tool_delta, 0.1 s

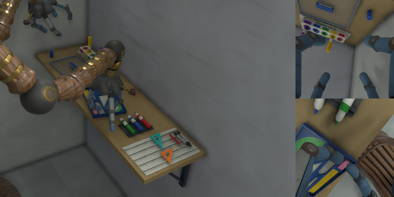R -84 972 1277, -12 99 -4, -93 -13 -34, 14, tips 0 -17 163, 144 0 159, 0 17 163, -146 0 157. L -351 796 1692, 43 81 40, -85 51 -13, 115, tips 0 67 179, 67 0 179, 0 -67 179, -67 0 179. Camera 1770, 6 57 82, 99 -11 0

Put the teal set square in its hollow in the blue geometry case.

R537465488503500506487t500503497i500500500m500494495r503500502 L500500500500500500501t500500500i500500500m500500500r500500500
